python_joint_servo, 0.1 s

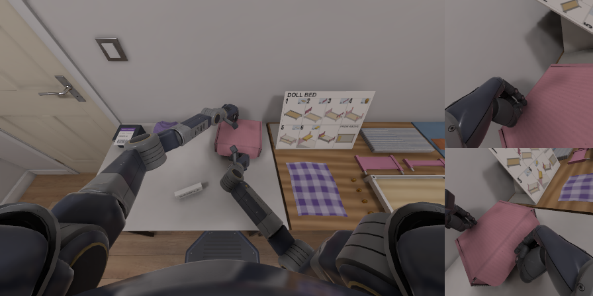R joints -40 2 2 87 -48 -63 146, 503 -59 838, 71 38 -59, 31 -92 -22, 0, tips 21 44 80, 16 56 127, 6 44 74, -10 40 66, -22 39 60. L joints -2 61 -77 30 73 -14 -10, 710 -64 869, 28 -19 -94, -77 54 -34, 0, tips 15 -46 117, 26 -51 125, 4 -45 122, -10 -42 60, -21 -40 54. Torso joints 639. Base. Head 0 56. Camera 100 0 1488, 56 0 -83, 0 -100 0
right.servo_j([-0.690, 0.034, 0.039, 1.516, -0.838, -1.092, 2.546])
right.gripper.move(0.000)
right.move_thumb(0.021, 0.044, 0.080)
right.move_index(0.016, 0.056, 0.127)
right.move_middle(0.006, 0.044, 0.074)
right.move_ring(-0.010, 0.040, 0.066)
right.move_little(-0.022, 0.039, 0.060)
left.servo_j([-0.036, 1.072, -1.348, 0.517, 1.270, -0.252, -0.166])
left.gripper.move(0.000)
left.move_thumb(0.015, -0.046, 0.117)
left.move_index(0.026, -0.051, 0.125)
left.move_middle(0.004, -0.045, 0.122)
left.move_ring(-0.010, -0.042, 0.060)
left.move_little(-0.021, -0.040, 0.054)
torso.move(0.639)
base.move(0.000, 0.000, 0.000)
head.move(0.000, 0.978)

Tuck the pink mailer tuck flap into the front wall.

right.servo_j([-0.684, 0.051, 0.042, 1.526, -0.836, -1.105, 2.529])
right.move_thumb(0.021, 0.044, 0.081)
right.move_index(0.015, 0.058, 0.128)
right.move_middle(0.006, 0.043, 0.075)
left.servo_j([-0.050, 1.056, -1.336, 0.489, 1.317, -0.253, -0.224])
left.move_thumb(0.011, -0.041, 0.118)
left.move_index(0.025, -0.049, 0.125)
left.move_middle(0.003, -0.049, 0.127)
left.move_ring(-0.010, -0.042, 0.059)
left.move_little(-0.021, -0.041, 0.054)
